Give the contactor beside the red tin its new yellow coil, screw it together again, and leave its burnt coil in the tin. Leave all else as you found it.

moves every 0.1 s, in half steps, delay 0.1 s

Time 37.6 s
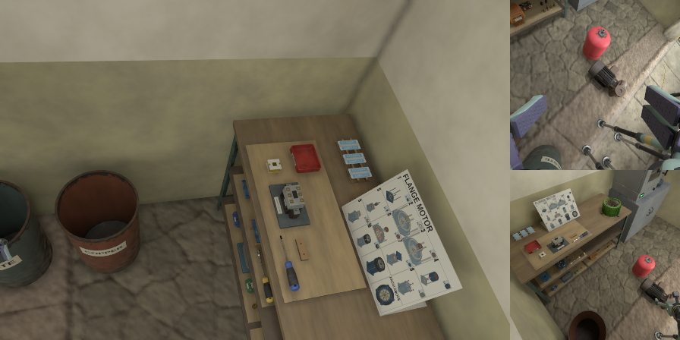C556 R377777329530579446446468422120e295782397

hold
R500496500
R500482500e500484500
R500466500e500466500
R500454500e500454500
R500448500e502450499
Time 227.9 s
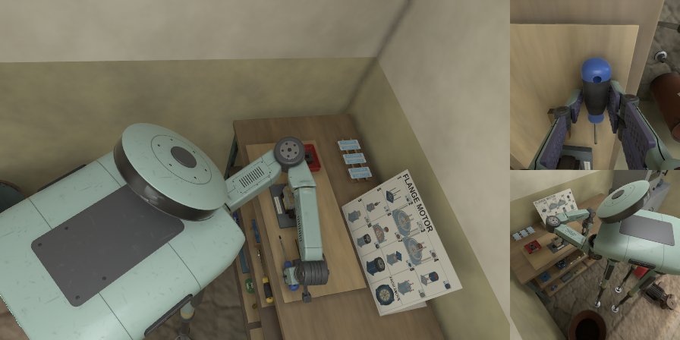C556 R593824357502596527403509478038e573749428

hold
hold
R500502500
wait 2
R500460500
R496422500500500500540
R472410490500500500540
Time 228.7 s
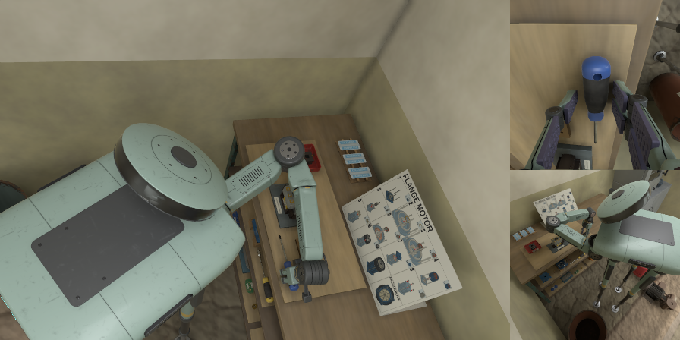C556 R593821357502596527403509478049e572748428

R448414481500500500540
R437418475502500499540
R436418473500500500540e499478483
R435418475501500502540e509494481
R441426479501500502540e504482479
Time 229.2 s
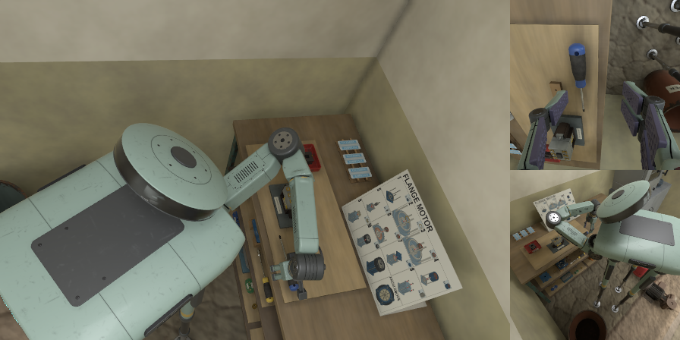C556 R580797352504596527403510478078e568737425

R461452486501500502533
R485484495
hold
R500500500
hold
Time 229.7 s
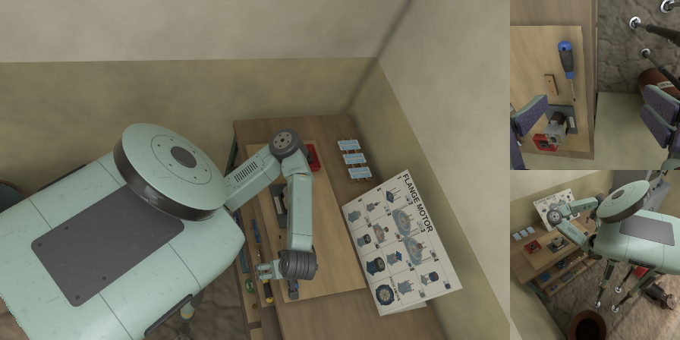C556 R572787349503596527403509479120e568734423

hold
hold
hold
hold
hold
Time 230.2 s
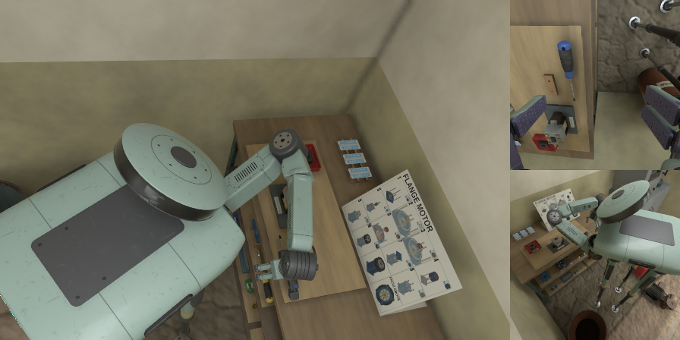C556 R571787349503596527403509479120e568734422

hold
hold
hold
hold
hold
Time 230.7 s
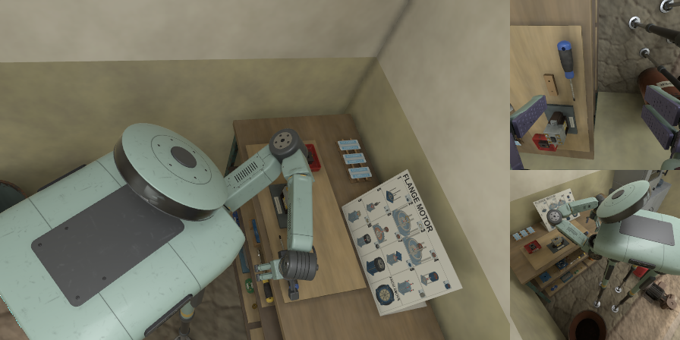C556 R571787349503596527403509479120e568734422

done
